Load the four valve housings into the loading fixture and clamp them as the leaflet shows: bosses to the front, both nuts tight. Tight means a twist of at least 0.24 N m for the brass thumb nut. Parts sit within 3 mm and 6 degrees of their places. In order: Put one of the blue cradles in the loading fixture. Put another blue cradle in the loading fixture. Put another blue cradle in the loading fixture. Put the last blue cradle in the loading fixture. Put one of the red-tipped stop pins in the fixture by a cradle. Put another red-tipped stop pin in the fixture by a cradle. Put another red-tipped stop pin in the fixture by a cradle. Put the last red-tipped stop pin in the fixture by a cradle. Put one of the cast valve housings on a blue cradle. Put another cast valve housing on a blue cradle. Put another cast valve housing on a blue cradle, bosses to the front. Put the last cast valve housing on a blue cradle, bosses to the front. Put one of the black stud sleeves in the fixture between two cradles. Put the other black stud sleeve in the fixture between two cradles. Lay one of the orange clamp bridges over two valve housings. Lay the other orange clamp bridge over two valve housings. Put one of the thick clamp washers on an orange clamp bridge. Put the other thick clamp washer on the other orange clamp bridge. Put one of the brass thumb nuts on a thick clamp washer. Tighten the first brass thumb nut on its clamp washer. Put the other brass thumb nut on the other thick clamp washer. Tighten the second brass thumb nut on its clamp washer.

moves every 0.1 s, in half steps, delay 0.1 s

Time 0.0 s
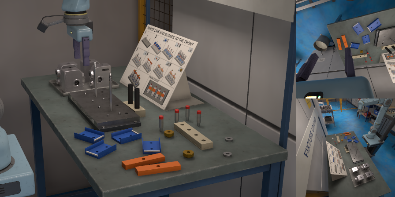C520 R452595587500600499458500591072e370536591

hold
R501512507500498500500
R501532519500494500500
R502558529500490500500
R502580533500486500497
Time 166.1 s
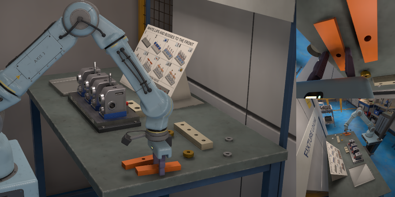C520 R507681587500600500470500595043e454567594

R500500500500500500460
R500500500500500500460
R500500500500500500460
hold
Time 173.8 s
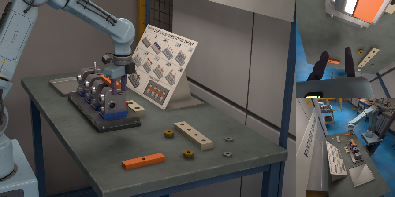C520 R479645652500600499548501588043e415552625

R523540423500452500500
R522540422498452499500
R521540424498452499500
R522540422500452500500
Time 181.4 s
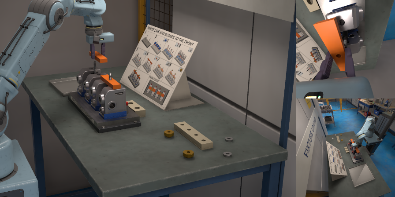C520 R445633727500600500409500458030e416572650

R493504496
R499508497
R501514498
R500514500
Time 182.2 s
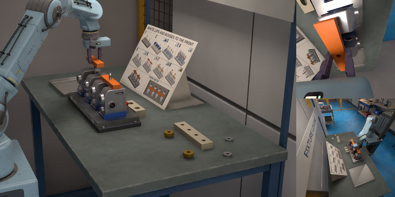C520 R443637726500600500409500458030e416572650

R500508500
R500518500
R500526500
R500526500
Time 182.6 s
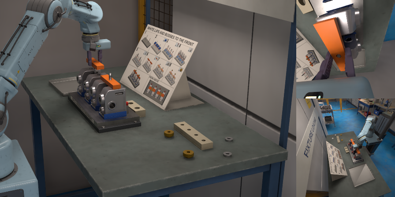C520 R443641726500600499409500458030e416572651

R498524499
R500518500
R500510500
R501508498500500500510
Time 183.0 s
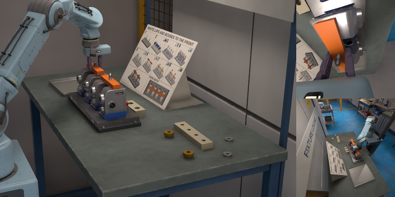C520 R443646726500600500409500458030e417573651

R500502500500500500507
R500502500
hold
hold
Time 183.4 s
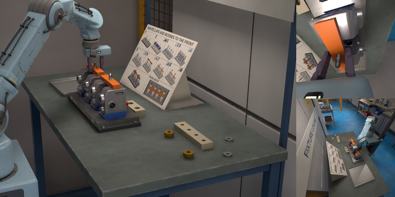C520 R443646726500600500409500458037e417574651

hold
R498478496
R498450496
R504426493
R519422488502504501503
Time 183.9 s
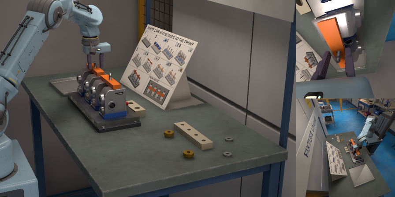C520 R443639726500600500409500458037e416571649

R546450469503510502500
R572488451503514502500
R583518444503518502500
R584528442506520501500
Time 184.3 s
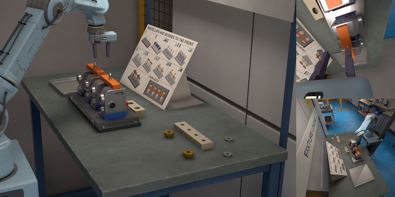C520 R454631718499600502406500465040e421567643

R583530444508522502500
R585530445508524502500
R584532447506526501500
R578530448507526500500
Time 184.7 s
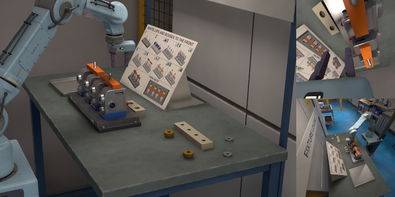C520 R474638705498600508401500484040e430566635

R579532447509528501500
R583530444509530501500
R582530446510530499500
R580530449510530499500
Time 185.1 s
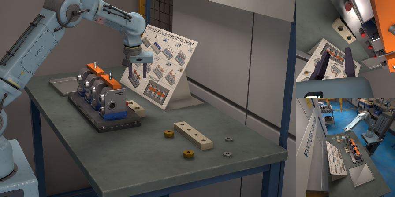C520 R492645693501599515400500506040e438568629

R580530449508530498500
R584532447508530498500
R579530447511530497500
R582530446509530496500
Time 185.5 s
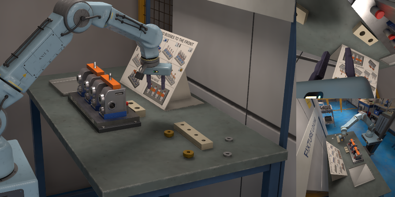C520 R509652681506598521404500528040e446572623

R581530448509530496500
R580528449509530496500
R583530444507530495500
R582530446507528495500
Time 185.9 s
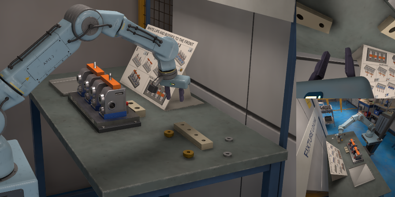C520 R525658671513596525412500547040e455578619

R582530446507526495500
R582530446507524495500
R585530445506524494500
R586530443505524496500
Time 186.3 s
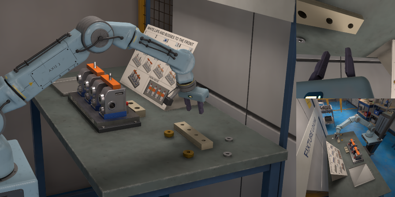C520 R545665658522594526424500565040e464587614

R579528447505520496500
R576528449503518495500
R565524455503514495500
R551518467502510497500
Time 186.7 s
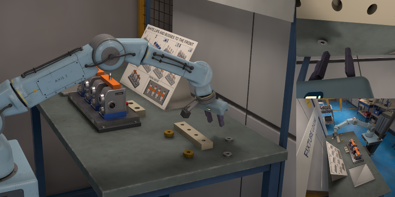C520 R560670648528593525432500574040e472601610

R536512477501508498500
R522508485501504498500
R511504493
hold
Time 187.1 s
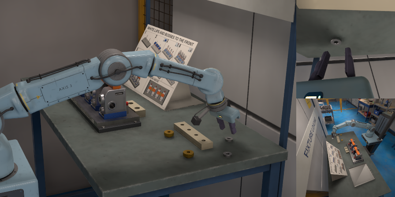C520 R567673643530592525436500577040e475608608

hold
hold
R500516500500500500494
R501532498
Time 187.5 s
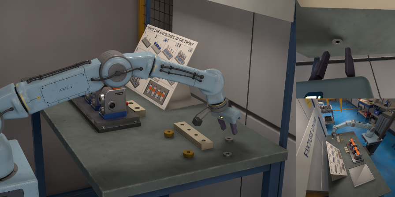C520 R567674643530592525436500577038e475608608

R499534497
R499524497
R502516497
R504512498
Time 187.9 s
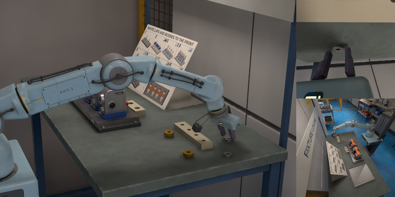C520 R567680643530592525436500577034e476611608

hold
R500500500
R501498498500500500466
hold
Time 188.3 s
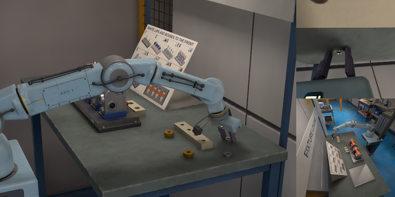C520 R567681642530592525436500577034e476612608

R500500500
hold
hold
hold
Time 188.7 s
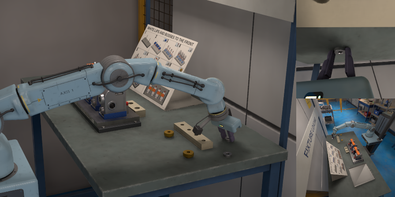C520 R567680642530592525436500577026e476612608

hold
hold
R496478502
R488454505
R464440514500498500500
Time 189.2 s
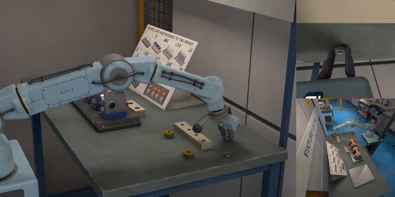C520 R565674643530592525436500577026e475607608

R438442527500494500500
R419448536500492500500e446396517
R411456539500490500500
R409464537499488502500
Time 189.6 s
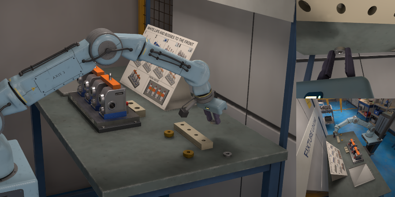C520 R548664651529592527431500572026e464586610

R405462540499486502500
R408460539499486502500
R409462542500484500500
R410462540500484500500
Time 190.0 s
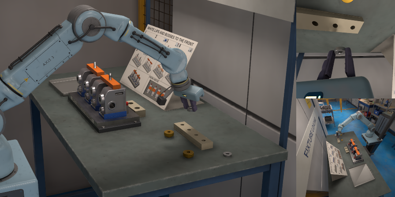C520 R528655660526592530423501564026e452571611

R410462540499484502500
R407460541499484502500
R408462539500484500500
R407462541500482500500
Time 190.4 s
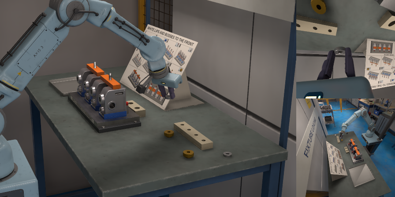C520 R510648667522592532417501556026e439560612

R410462540499484502500
R410462540499484502500
R410460540500484500500
R410462540500486500500
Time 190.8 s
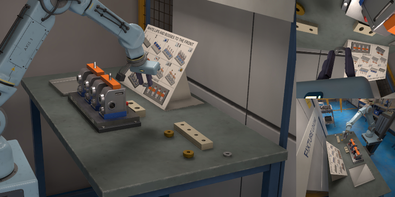C520 R491639676518592534411501545026e427552612

R407462541500488500500
R411464539500488500500
R419466536501490503500
R432472530499492502500
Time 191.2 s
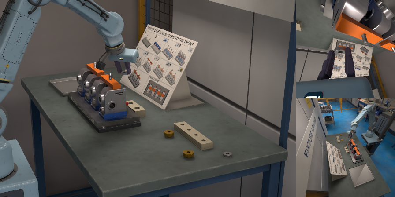C520 R470631685514592536407500537026e416546611

R445478524500494500500
R460486516
R475494511500498500500
R488498505
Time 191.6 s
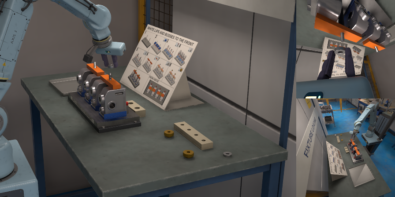C520 R462628688514592536406501535026e411545611

hold
hold
R502500501
hold
R499510502
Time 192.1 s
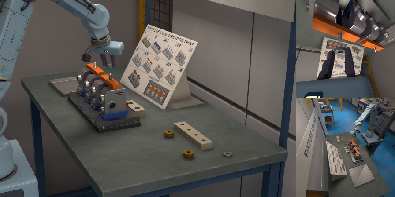C520 R462628689514592536406501535026e411545611

R499520502
R500522500
R501522498
R498524499
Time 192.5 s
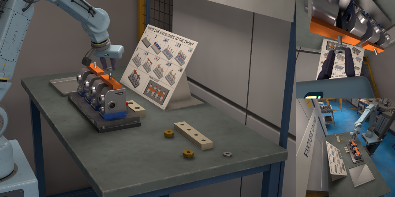C520 R462633689514592536406500535026e412546612

R499522502
R500514500
hold
hold
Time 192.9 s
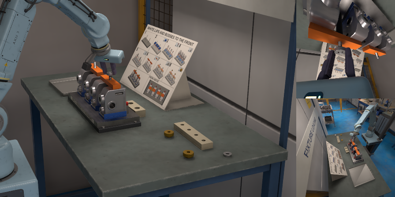C520 R462636689514592536406501535026e413546613

hold
R500510500
R500520500
R499522502
R500516500
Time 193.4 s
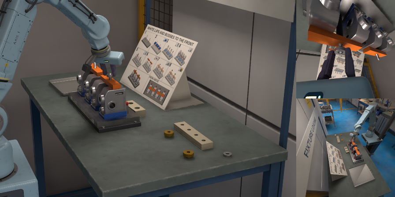C520 R462639689514592536406500535026e414547614

R500512500
R500508500499498502510
R500504500499500502508
R500502500500500500500
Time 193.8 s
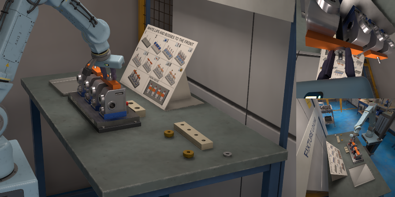C520 R461641689513593536406500534033e415548615

hold
hold
hold
R500474500
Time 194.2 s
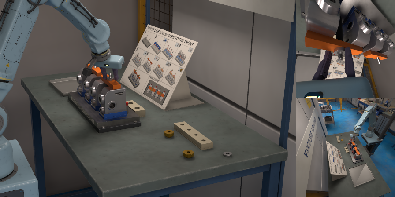C520 R461641689513592536406500534034e415548615

R502450497
R519440483500502500500
R544450468500502500506
R567484451500504500500
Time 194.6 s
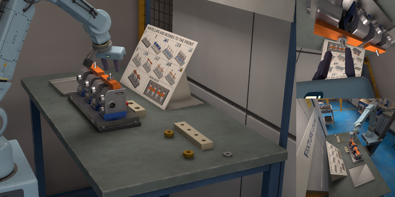C520 R468629684514592536406500535039e413545610

R577518443500504500500
R583538440500504500500
R582540439500506500500
R582538439500508500500
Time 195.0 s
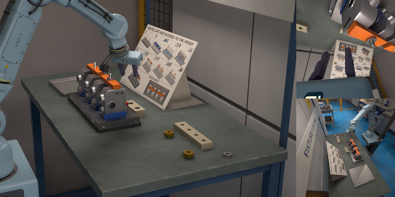C520 R483636672515592535408500538040e423548606

R581538440500508500500
R582540439500506500500e553524489
R582538439500506500500
R582538439500508500500
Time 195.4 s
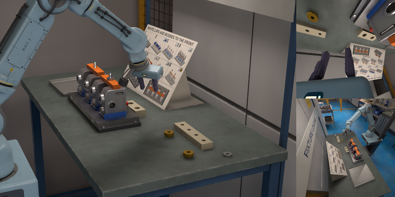C520 R501644659516592535410500543040e434553604

R584538438501508498500
R584540438501508498500
R582538439500508500500
R581538440500508500500
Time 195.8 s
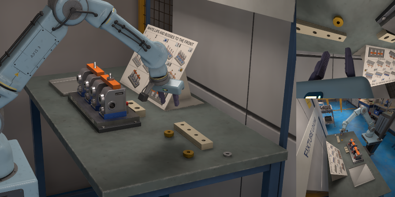C520 R519653646518592534412500548040e447561599

R582538439501508498500
R583540437500508500500
R582538439500508500500
R582538441499506497500
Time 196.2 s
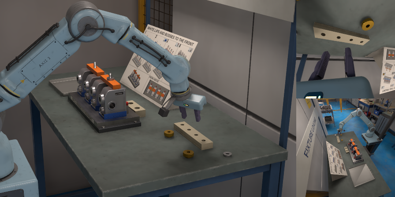C520 R539662631520592533416500554040e459572593

R582538439499506497500
R578536441500506500500
R576534445500506500500
R564530454
